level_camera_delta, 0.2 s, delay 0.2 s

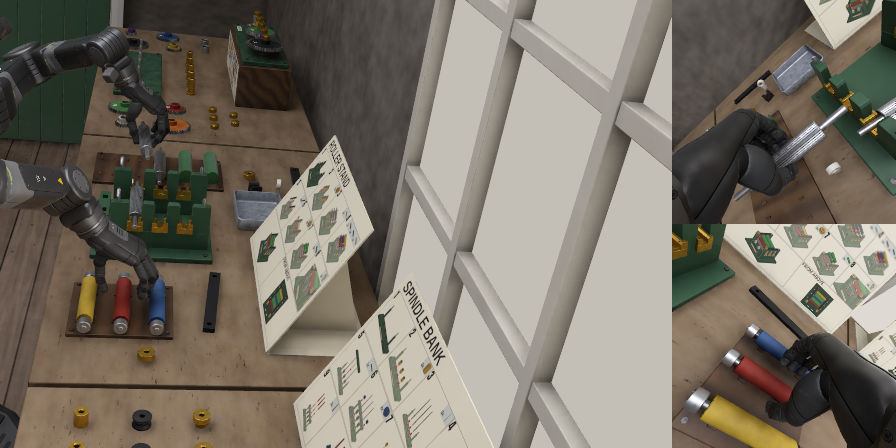R -256 864 1361, 0 100 0, 98 0 22, 50, tips 15 15 125, 21 79 126, 4 80 126, -12 80 122, -28 82 109. L -320 789 1871, -7 100 -1, -99 -7 -12, 20, tips 17 -31 123, 21 -67 125, 4 -65 125, -12 -64 122, -28 -64 109. Base. Camera 918, 7 45 89, 99 -15 0

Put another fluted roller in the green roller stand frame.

R499500500500500500501t500500500i500500500r500500500l500500500 L536472405499500507485t498474489i499518494m500509497r501505498l500500500 B500500500
